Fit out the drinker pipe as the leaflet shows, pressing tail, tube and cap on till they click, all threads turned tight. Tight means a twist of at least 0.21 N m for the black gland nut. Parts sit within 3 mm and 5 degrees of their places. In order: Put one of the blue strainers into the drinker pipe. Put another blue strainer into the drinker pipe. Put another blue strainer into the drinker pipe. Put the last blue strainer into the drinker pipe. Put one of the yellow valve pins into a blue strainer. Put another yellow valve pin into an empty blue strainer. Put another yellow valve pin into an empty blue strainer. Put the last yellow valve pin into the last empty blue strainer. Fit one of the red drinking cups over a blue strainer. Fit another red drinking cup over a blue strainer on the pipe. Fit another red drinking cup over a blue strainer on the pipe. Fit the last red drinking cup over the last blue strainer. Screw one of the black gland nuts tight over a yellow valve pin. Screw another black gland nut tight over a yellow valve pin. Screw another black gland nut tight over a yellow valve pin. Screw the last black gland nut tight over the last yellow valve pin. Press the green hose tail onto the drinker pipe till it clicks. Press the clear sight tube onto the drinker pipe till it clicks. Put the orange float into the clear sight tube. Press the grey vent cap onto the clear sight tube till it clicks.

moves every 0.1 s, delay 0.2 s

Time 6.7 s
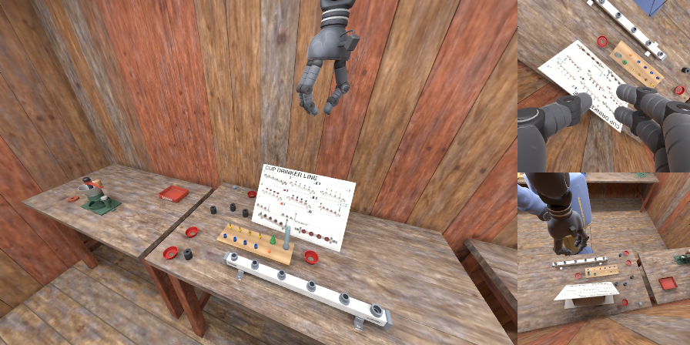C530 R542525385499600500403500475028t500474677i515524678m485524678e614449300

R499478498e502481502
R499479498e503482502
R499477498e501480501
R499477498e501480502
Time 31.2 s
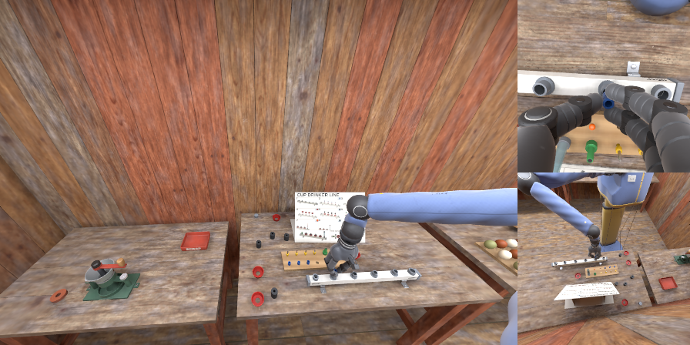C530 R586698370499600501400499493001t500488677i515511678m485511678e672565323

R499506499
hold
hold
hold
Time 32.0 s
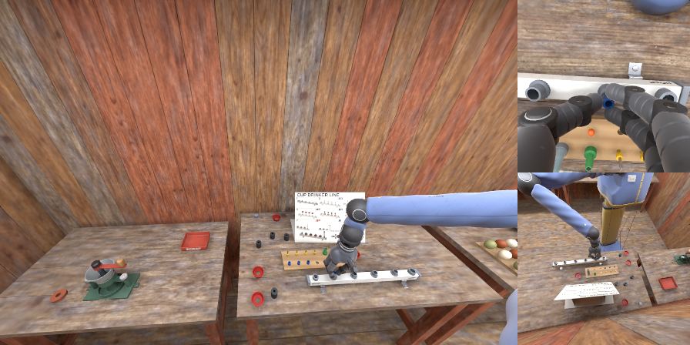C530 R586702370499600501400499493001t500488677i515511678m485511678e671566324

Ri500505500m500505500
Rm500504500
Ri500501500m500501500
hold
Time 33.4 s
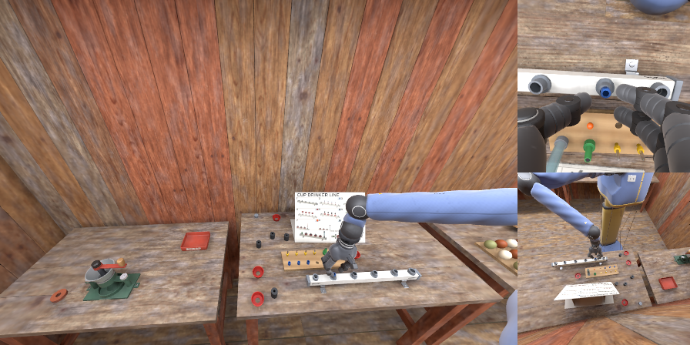C530 R584698372499600501400499493028t500474677i515524678m485524678e671565325

R466515533500500499500
R468515530
R473512525
R481508517500500500500e479503521
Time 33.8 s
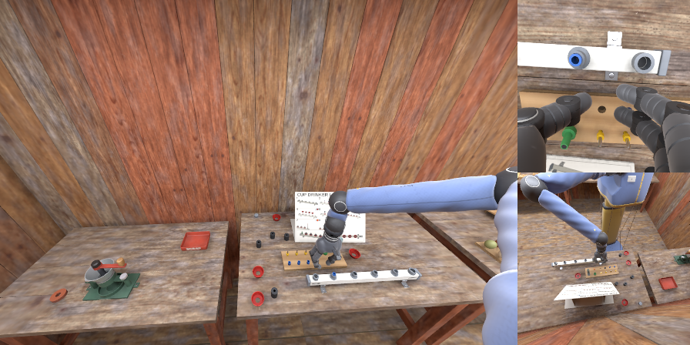C530 R573703383500600500400500493028t500474677i515524678m485524678e658565341

R487504511
R493501505
hold
hold
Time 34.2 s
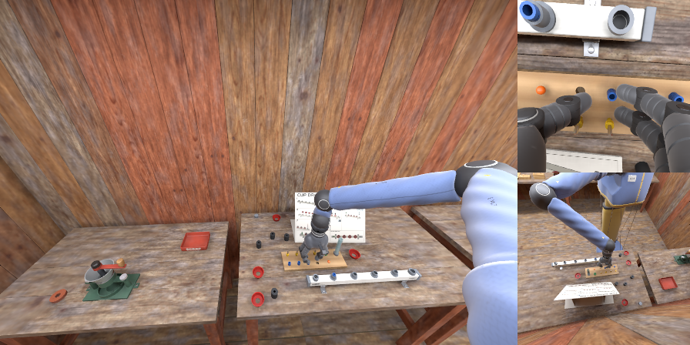C530 R564708392500600500400500493028t500474677i515524678m485524678e648568351

hold
R498506498t500505500i500495500m500495500
R496514498
R497517498t500505500m500495500
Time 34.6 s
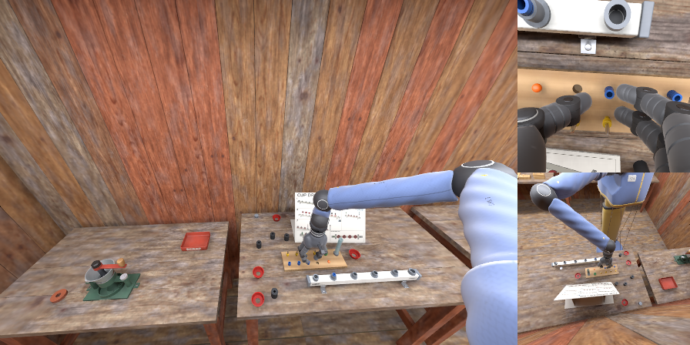C530 R563708392500600500400500493028t500474677i515524678m485524678e648568351

R498514499t500505500i500495500m500495500
R500508498t500505500i500495500m500495500
Rt500505500i500495500m500495500
Rt500505500i500495500m500495500
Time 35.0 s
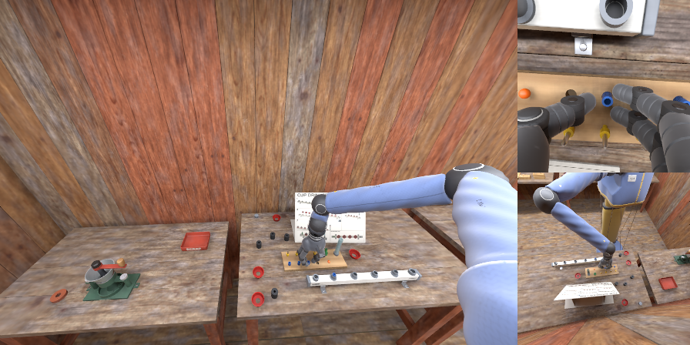C530 R563716392500600500400500493015t500481677i515518678m485518678e646572353

Rt500505500i500495500m500495500
Rt500505500i500495500m500495500
Rt500505500i500495500m500495500
Rt500499500i500495500m500495500
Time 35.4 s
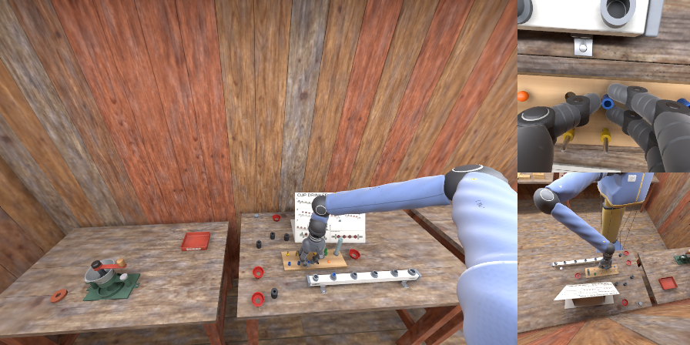C530 R563716392500600500400500493003t500487677i515512678m485512678e646572353

R499499499t500501499i500499499m500499499
hold
hold
hold
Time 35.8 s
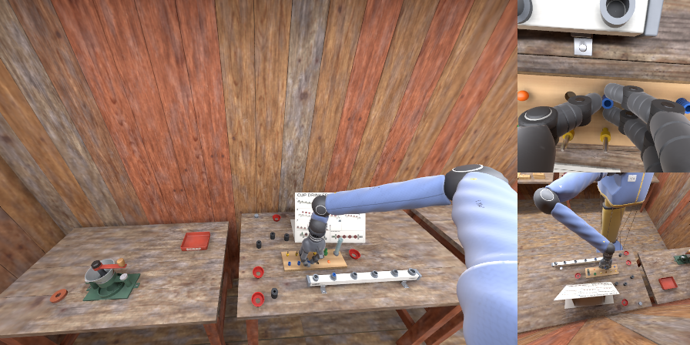C530 R563716392500600500400500493001t500486677i515510679m485510679e646572353

hold
R499492499
R499486499
R502480498
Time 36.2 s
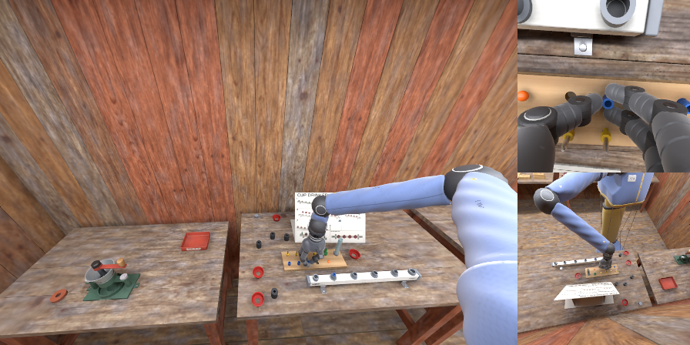C530 R563716392500600500400500493001t500487677i515511678m485511678e646572353

R506477495e509489492
R519474489e519486482
R533474484
R546480478
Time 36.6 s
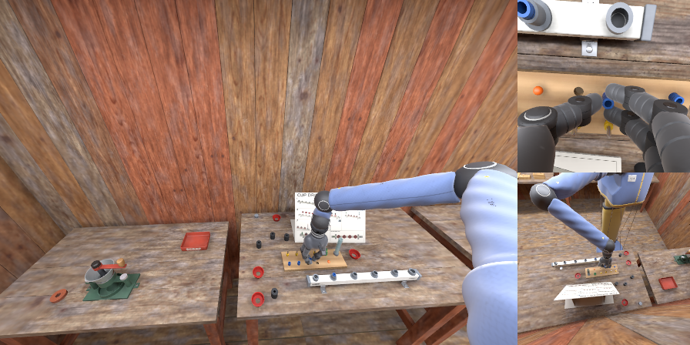C530 R567706390500600500400500493001t500487677i515511678m485511678e651566348

R554485474
R556490473
R556493474e537500445
R550494477e530500450
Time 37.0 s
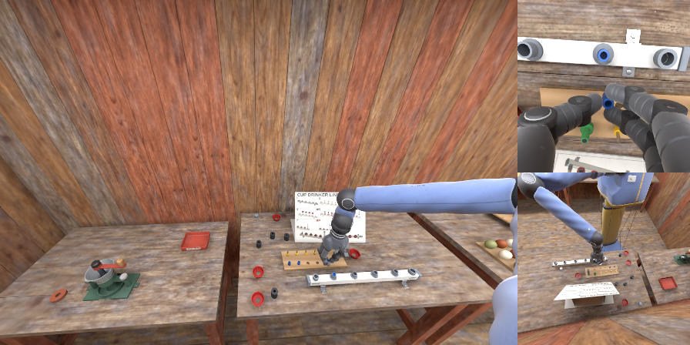C530 R589699381500600501400500493001t500487677i515511678m485511678e669565327

R542494480
R531496485
R520497490
R509498495
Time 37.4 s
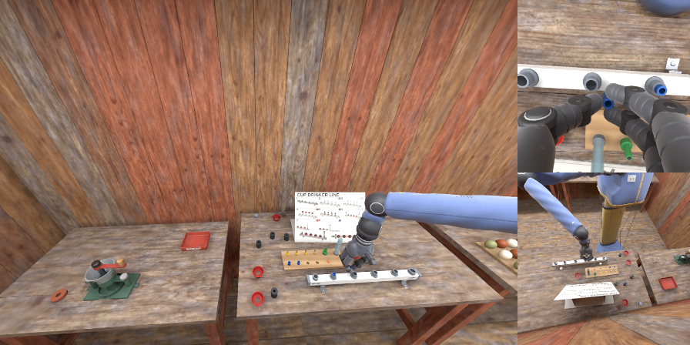C530 R606697374500600500400500493001t500487677i515511678m485511678e679565311

R502498498
hold
hold
R500499498499500500500
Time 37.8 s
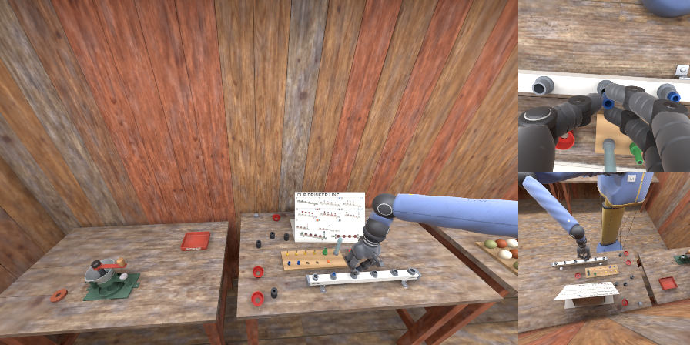C530 R610697373500600500400500493001t500487677i515511678m485511678e681566305

R501500499498500501500
R501502499
R500504499499500501500
R499508499
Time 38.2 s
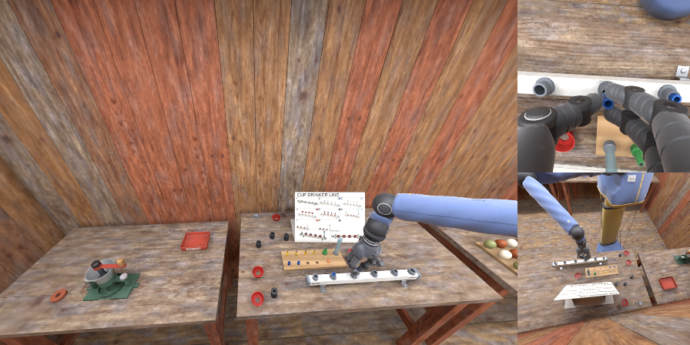C530 R611698373499600498400499493001t500487677i515511678m485511678e681566306

R499509499
R499506499
hold
hold
